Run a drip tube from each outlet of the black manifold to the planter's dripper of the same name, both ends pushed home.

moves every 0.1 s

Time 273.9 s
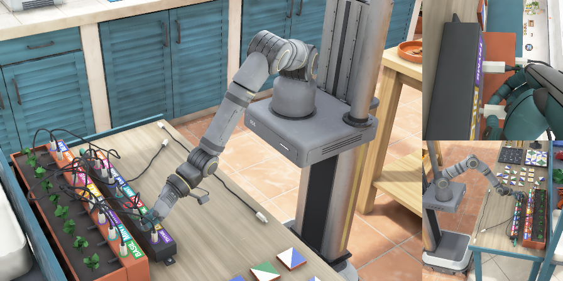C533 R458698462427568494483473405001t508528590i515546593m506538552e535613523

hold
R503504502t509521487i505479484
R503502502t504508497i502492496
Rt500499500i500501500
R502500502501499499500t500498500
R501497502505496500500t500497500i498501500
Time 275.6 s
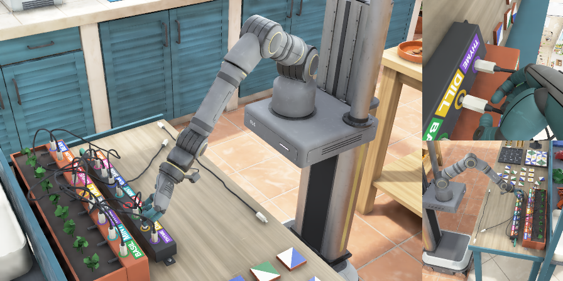C533 R458692463427568495507500400009t514524591i515555591m506537562e531605531

hold
R499499500t500504500i500496501
R499500499
Ri500496501
R499501500i500495500
R499503501t500501500
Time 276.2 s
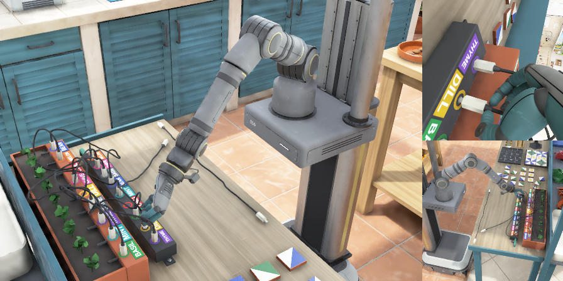C533 R458692462427568495507500400002t515528591i515550592m506537562e531606530

R499505501t500501500i500497500
R500506501t500503500
R500507501t501506497i502492496m500500499
R500509502t502513492i503485491m500500497
R500511503t503517489i504481487
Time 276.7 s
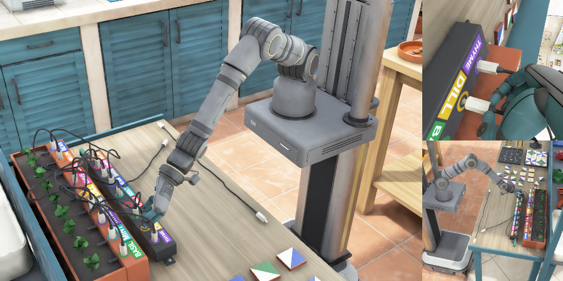C533 R458693462427568494507500400002t513529590i516549592m506537560e531606530

R499514503t503516490i503482488m500500497
R499515503t504515491i503483489m500500497
R499516503501500499500t505514493i503484490
R499516503t506513494m500500497
Ri503485491
